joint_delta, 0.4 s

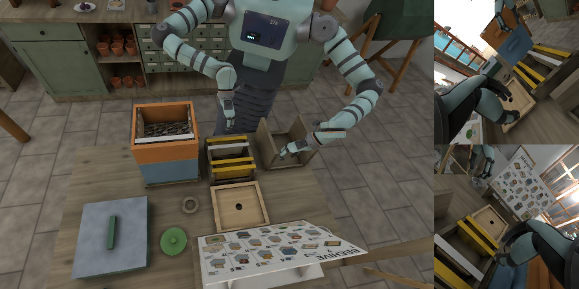R joints 76 42 -82 113 63 -74 91, 444 -16 293, 0 -1 -100, 88 48 0, 25, tips 13 20 105, 17 58 105, 3 58 105. L joints 40 63 -42 93 110 -66 -18, 489 261 265, 0 0 -100, -49 87 0, 31, tips 12 -18 104, 18 -61 105, 4 -61 105. Torso joints 339. Base. Camera 1032 82 985, -56 -12 -82, -33 94 8

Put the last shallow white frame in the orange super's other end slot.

R397415460435351518534499t500501499i500500500 L500500500500500500500501t500501500i500500500m500500500
